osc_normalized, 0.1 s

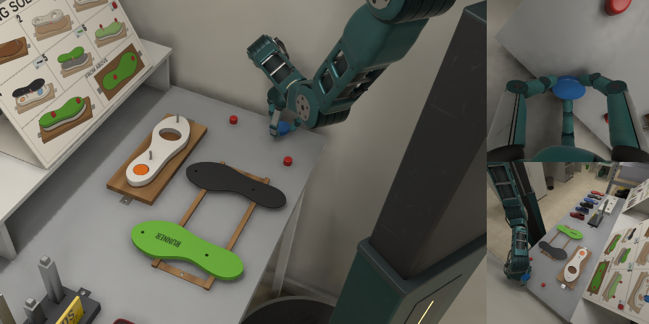R 432 -125 19, 1 -2 -100, 53 85 -1, 43, tips 0 -29 152, 25 15 152, -27 16 152. Base. Camera -366 593 934, 57 -43 -71, -54 -84 8

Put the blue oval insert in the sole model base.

[0.003, 0.000, 0.025, 0.000, 0.000, 0.000, 0.62, 0.000, 0.000, 0.000, 0.000, 0.000, 0.000, 0.000, 0.000, 0.000, 0.000, 0.000, 0.000]
